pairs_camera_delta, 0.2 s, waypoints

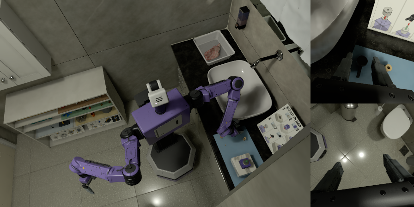R -367 502 1380, 35 74 57, -33 67 -66, 94. L 637 195 1680, 78 3 63, 37 79 -49, 45. Base. Camera 1705, -14 -47 -87

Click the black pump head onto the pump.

R: position x=+0 y=+0 z=+0 | L: position x=+18 y=+5 z=+17
